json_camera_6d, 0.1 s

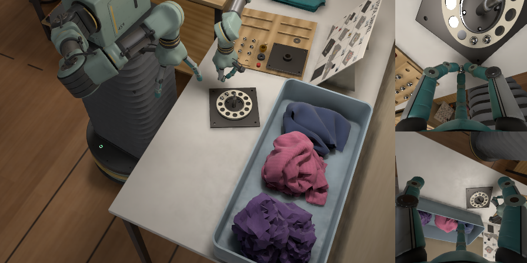R -76 -172 1306, 2 55 84, 55 -70 45, 142, tips 0 -82 147, 71 41 147, -71 41 147. L 105 -218 1644, 2 55 84, -35 79 -50, 13, tips 0 15 146, 12 -7 146, -13 -7 146. Base. Camera 2110, -2 -55 -83
{"right": {"position": [-0.076, -0.172, 1.306], "rotation": [-0.834, -0.452, 0.316, 0.551, -0.703, 0.449], "gripper": 0.142, "thumb": [0.000, -0.082, 0.147], "index": [0.071, 0.041, 0.147], "middle": [-0.071, 0.041, 0.147]}, "left": {"position": [0.105, -0.218, 1.644], "rotation": [0.935, 0.286, -0.208, -0.353, 0.788, -0.504], "gripper": 0.013, "thumb": [0.000, 0.015, 0.146], "index": [0.012, -0.007, 0.146], "middle": [-0.013, -0.007, 0.146]}, "base": [0.000, 0.000, 0.000]}

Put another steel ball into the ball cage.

{"right": {"position": [-0.076, -0.172, 1.306], "rotation": [-0.834, -0.452, 0.317, 0.551, -0.703, 0.449], "gripper": 0.142, "thumb": [0.000, -0.082, 0.147], "index": [0.071, 0.041, 0.147], "middle": [-0.071, 0.041, 0.147]}, "left": {"position": [0.094, -0.165, 1.608], "rotation": [0.982, 0.142, -0.122, -0.186, 0.822, -0.538], "gripper": 0.000, "thumb": [0.000, 0.008, 0.143], "index": [0.005, -0.003, 0.142], "middle": [-0.005, -0.003, 0.142]}, "base": [0.000, 0.000, -0.001]}
